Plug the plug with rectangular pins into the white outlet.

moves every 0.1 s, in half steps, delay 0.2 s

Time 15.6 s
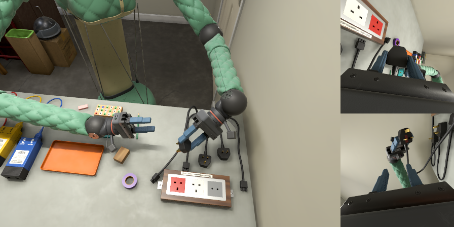C555 R489659350598479494521598499046e316634377 L517664332430555454436423505049e554654484

L520500464496500464500
L521498466496500464500
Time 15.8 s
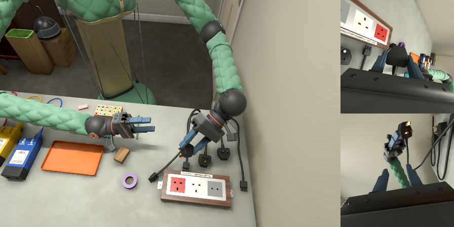C555 R489659351598479494521598499046e316634377 L519665327438563454426433506049e555648480

L521498466496500462500
L520498464496500462500
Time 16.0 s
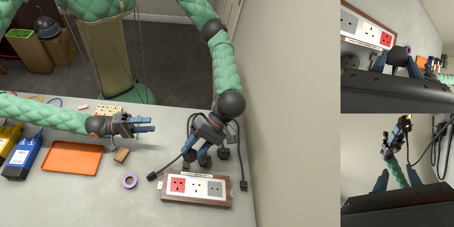C555 R489659351598479494521598499046e316634377 L521665323447571453418443507049e556643476

L518500464496500464500
L519506466498498464500
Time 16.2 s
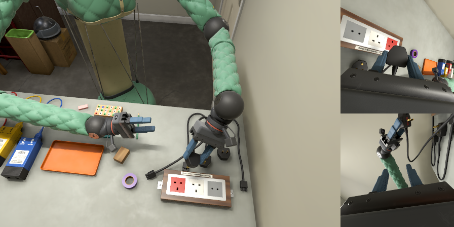C555 R489659351598479494521598499046e316634377 L523666319458577452411456508049e556639472

L519510468498498464500
L515516472496500466500
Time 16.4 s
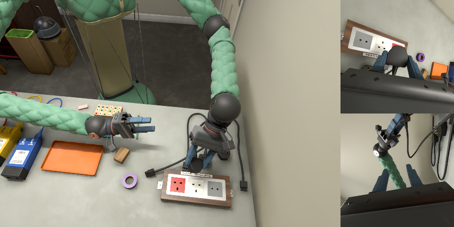C555 R489659351598479494521598499046e316634377 L526667314468581451406468508049e555635469

L512526481497500470500
L508526485497500474500
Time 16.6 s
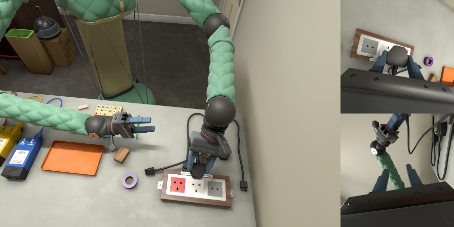C555 R489659351598479494521598499046e316634377 L527668310480585451402482508049e553631465

L505524489498500480500e475488472
L504514496499500488500e480490478
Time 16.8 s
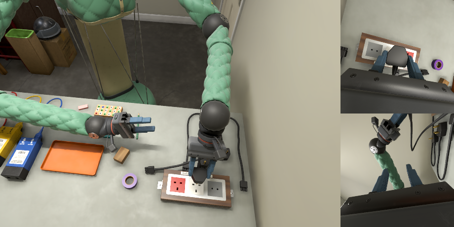C555 R489659351598479494521598499046e316634377 L529672308489586450401492508049e552629463

L504502500
hold
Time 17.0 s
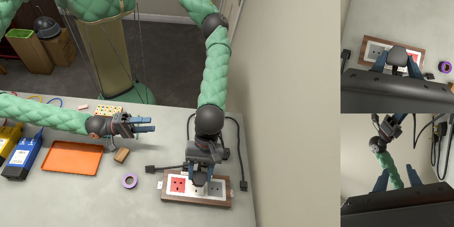C555 R489659351598479494521598499046e316634377 L529675307495586449400499509049e551628461

hold
L499522506500500498500
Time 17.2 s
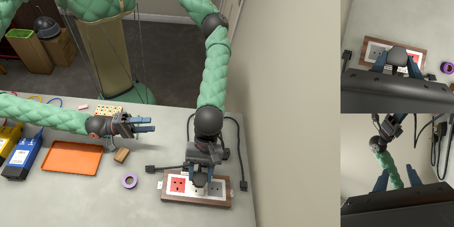C555 R489659351598479494521598499046e316634377 L529675306496586449400500509049e551628461

L499544506
L499546506
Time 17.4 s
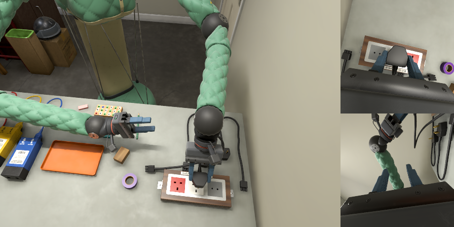C555 R489659351598479494521598499046e316634377 L529676306496586449400500509049e551628461

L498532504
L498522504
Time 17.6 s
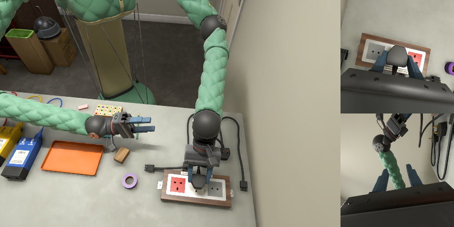C555 R489659351598479494521598499046e316634377 L529682307496586449400501509049e549630461

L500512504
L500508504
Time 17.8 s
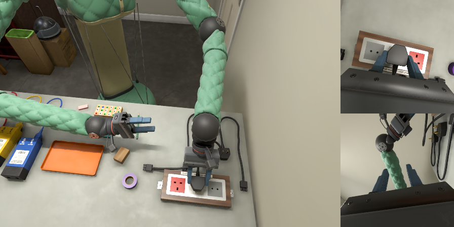C555 R489659351598479494521598499046e316634377 L529685307496586449400501509049e548632461

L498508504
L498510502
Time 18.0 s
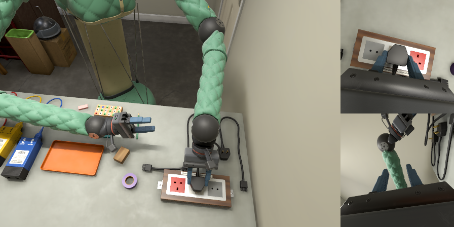C555 R489659351598479494521598499046e316634377 L529687307496586449400501509049e548633461

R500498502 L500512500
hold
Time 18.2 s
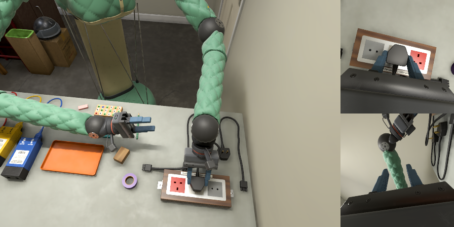C555 R489659351598479494521598499046e316634377 L529688307496586449400501509049e548634462

hold
hold
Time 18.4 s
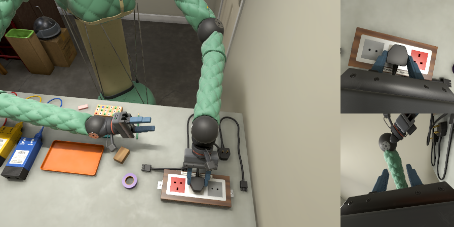C555 R489659351598479494521598499046e316634377 L529689307496586449400501509049e547634461

hold
L498504502
L500512502500500500500
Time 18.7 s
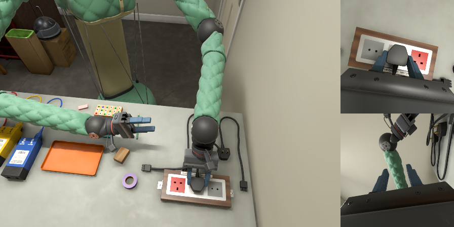C555 R489659351598479494521598499046e316634377 L529689307496586450400501509049e547634461

L500518502502500500500
L498520502
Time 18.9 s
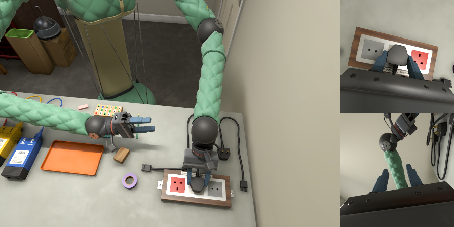C555 R489659351598479494521598499046e316634377 L529690307496586449400501509049e547634461

L498524502
L500524500
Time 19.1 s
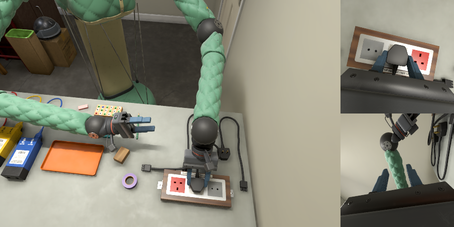C555 R489659351598479494521598499046e316634377 L529691307496586450400501509049e547635461

L500526500504500500500
L500526500
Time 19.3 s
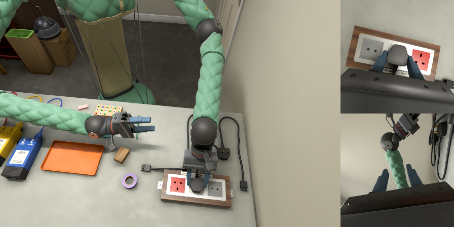C555 R489659351598479494521598499046e316634377 L529692307497586449400502509049e546635461

hold
hold
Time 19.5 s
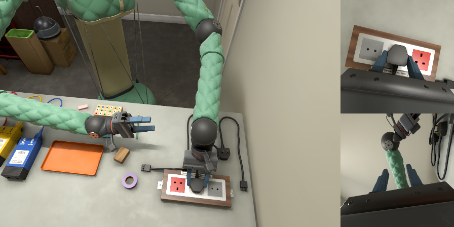C555 R489659351598479494521598499046e316634377 L529692307497586450400502509049e545635461

L500512502
L500506504500498500500
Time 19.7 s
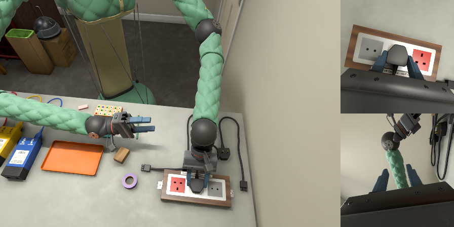C555 R489659351598479494521598499046e316634377 L529693307497587450400502509049e545635461

L500500504498498500500
L500494504
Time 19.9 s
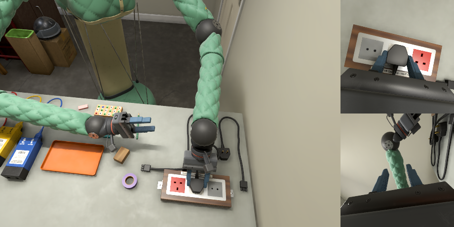C555 R489659351598479494521598499046e316634377 L529693307497586450400502509049e545635461

L498492504498500500500
L498492504
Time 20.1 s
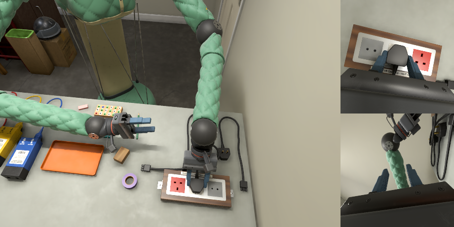C555 R489660350598479494521598499046e316634377 L529693307497586450400501509049e546636461

hold
R498496504
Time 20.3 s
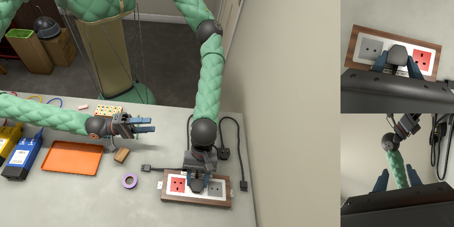C555 R489659350598479494521598499046e316634377 L529693307497586450400501509049e546636462

hold
L498494504
